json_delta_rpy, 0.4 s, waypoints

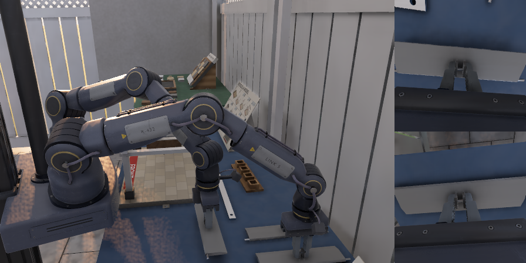R 593 -463 809, 0 0 -100, -96 30 0, 17. L 404 -267 836, 0 0 -100, -26 -96 0, 17. Base. Camera 74 -986 1428, 36 86 -35, 92 -39 -2

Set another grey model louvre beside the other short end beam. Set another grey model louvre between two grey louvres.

{"right": {"position": {"x": -15.3, "y": 41.0, "z": 87.6}, "rotation": {"roll": 0.1, "pitch": -0.1, "yaw": 18.5}, "grip": 0.00}, "left": {"position": {"x": 15.6, "y": 49.2, "z": 124.3}, "rotation": {"roll": -0.1, "pitch": -0.1, "yaw": -25.5}, "grip": 0.00}, "base": {"forward": 0.0, "left": -0.1, "turn_left": 0.0}}
